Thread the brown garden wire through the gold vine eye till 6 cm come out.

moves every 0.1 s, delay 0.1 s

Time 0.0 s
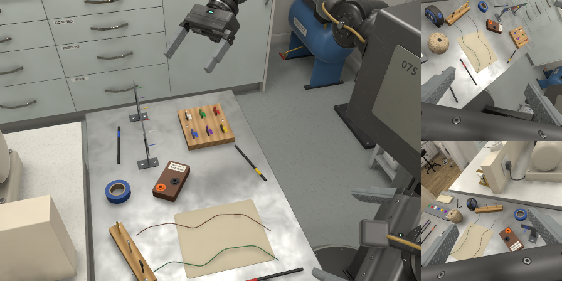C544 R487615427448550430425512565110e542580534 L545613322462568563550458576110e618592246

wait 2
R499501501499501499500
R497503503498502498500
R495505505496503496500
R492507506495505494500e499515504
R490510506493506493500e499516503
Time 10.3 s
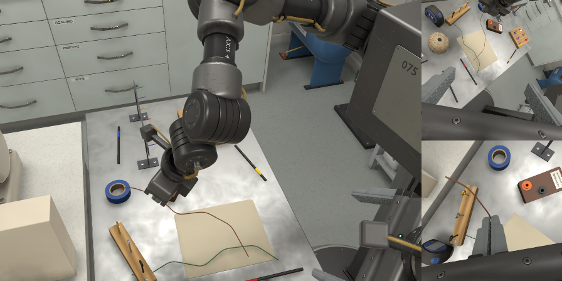C544 R473663374463591519545500590002e506571414 L545614322462568563550458576110e618592246

hold
R502505499499501498500
R503510498497501494500
R505517498494501489500
R507522498492502485500
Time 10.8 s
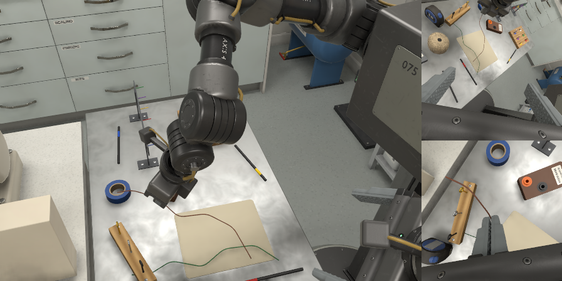C544 R474666374468593516545500589002e505572415 L545613322462568563550458576110e618592246

R508525497490502483500
R508525496490502483500
R504524495492501485500
R498521494494501488500
R492514494496501493500
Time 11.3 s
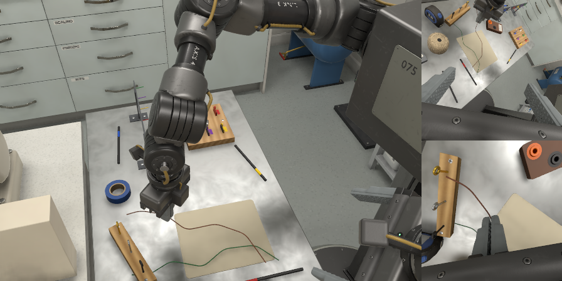C544 R477679372496600503548500588002e498583423 L545613322462568563550459576110e618592246

R490508495
R493503497
hold
hold
hold
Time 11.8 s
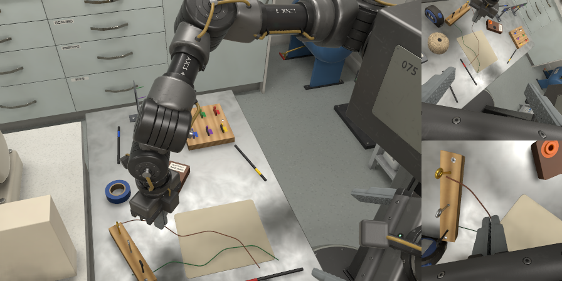C544 R474682370500600500549500587002e497588422 L545613322462568563550458576110e618592246

R498500499
R497500498
R496500498
R496500498
R496500499
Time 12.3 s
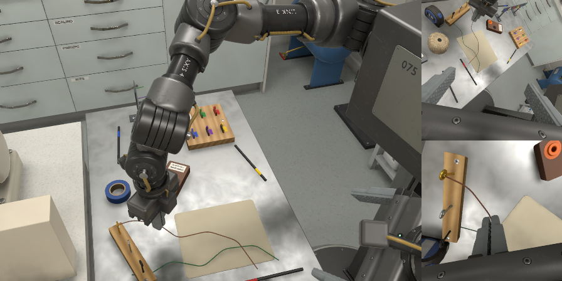C544 R472682369500600500549500587002e498588421 L545613322462568563550458576110e618592246

R496500499
R496500498
R495500498
R495500499
R494500499500499501500
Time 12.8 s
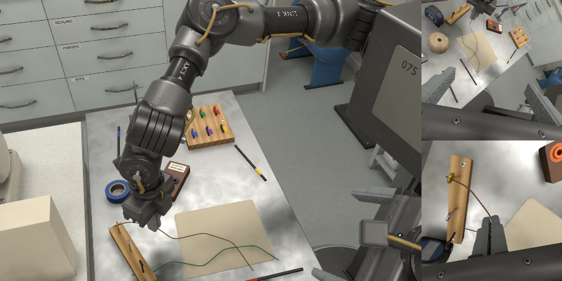C544 R470682368500600500549500587002e498589419 L545613322462568563550458576110e618592246

R493500500500495501500
R493501502500492501500
R492501504501489502500
R492502505501486503500
R491501505501483504500e498502503
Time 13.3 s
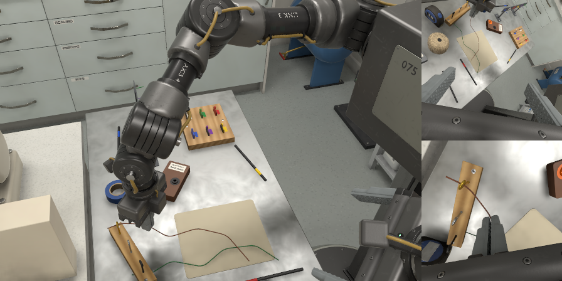C544 R466682369498600501537500593002e499589418 L545613322462568563550458576110e618592246

R491501506501482504500e497503506
R490501506501483504500e497503506
R490501505501485504500
R490501503500488504500
R490501501500491504500
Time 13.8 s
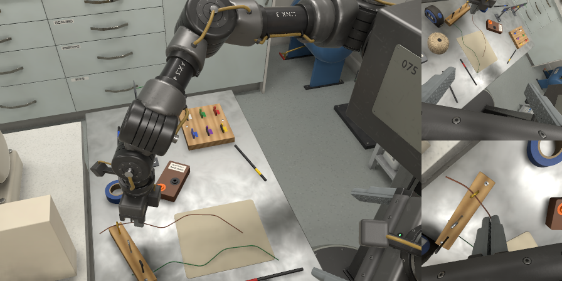C544 R461683372490600501508500600002e498589420 L545613322462568563550458576110e618592246

R490501499500495504500
R491500497500498503500
R492501497500499503500e500507497
R492500497500500504500e499509498
R492500498500500504500
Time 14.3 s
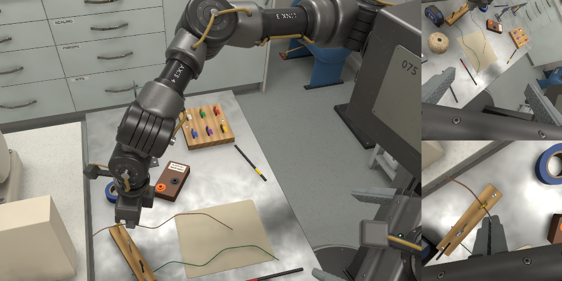C544 R457684371484599500500500600002e498590419 L545614322462568563550458576110e618592246

R493499498500500503500
R495500499
R497499499
hold
hold
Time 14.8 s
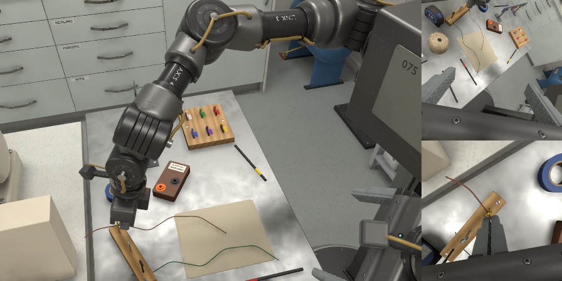C544 R454683370481598500501500600002e498592418 L545613322462568563550458576110e618592246

hold
R500500500500500500516
hold
hold
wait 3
R501497500500500500503
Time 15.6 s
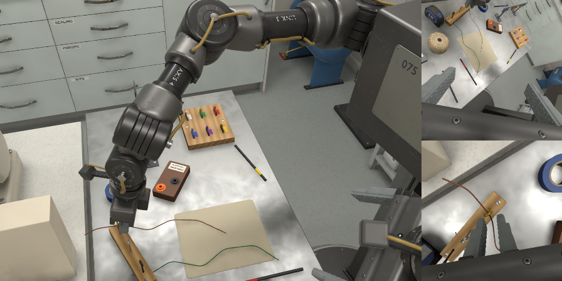C544 R454683370481598500501500600018e498592418 L545613322462568563550458576110e618592246

R502492500
R503483500500500501511
R505473500500499502500
R505466500500496504512
R505466500499492508500
